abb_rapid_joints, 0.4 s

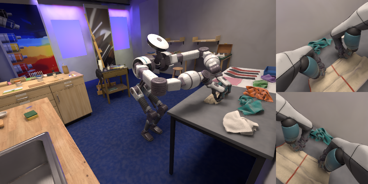R joints 122 29 -90 108 47 -71 80, 780 77 837, 6 14 -99, 99 13 8, 0, tips 21 49 153, 30 61 154, 6 60 154. L joints 141 57 -113 114 60 -47 65, 778 197 838, 4 -14 -99, -99 15 -7, 0, tips 20 -50 154, 31 -61 155, 6 -63 155. Torso joints 280. Base. Camera 1107 -1068 1407, -72 57 -41, 65 76 -8
T_ROB_R: MoveAbsJ [122.0,29.4,-90.1,107.9,47.3,-70.9,80.2], vmax, fine, tool0;
T_ROB_R: g_MoveTo 0.0;
T_ROB_R: Set_thumb [21.0,49.4,153.5];
T_ROB_R: Set_index [30.4,61.2,154.4];
T_ROB_R: Set_middle [5.9,60.2,154.5];
T_ROB_L: MoveAbsJ [141.0,57.4,-113.4,114.0,60.0,-46.7,64.9], vmax, fine, tool0;
T_ROB_L: g_MoveTo 0.0;
T_ROB_L: Set_thumb [19.8,-50.3,153.8];
T_ROB_L: Set_index [30.5,-61.5,154.6];
T_ROB_L: Set_middle [5.7,-63.2,155.0];
Set_torso [279.5];
Set_base [0.0,0.0,0.0];

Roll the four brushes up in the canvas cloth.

T_ROB_R: MoveAbsJ [122.6,30.2,-89.5,111.4,45.0,-72.9,82.1], vmax, fine, tool0;
T_ROB_R: Set_thumb [21.8,58.9,150.3];
T_ROB_R: Set_index [29.8,56.6,152.6];
T_ROB_R: Set_middle [6.5,58.2,153.2];
T_ROB_L: MoveAbsJ [141.2,59.5,-112.3,117.7,55.2,-47.7,67.9], vmax, fine, tool0;
T_ROB_L: Set_thumb [22.6,-59.7,151.3];
T_ROB_L: Set_index [29.7,-55.3,152.5];
T_ROB_L: Set_middle [6.4,-59.9,153.8];
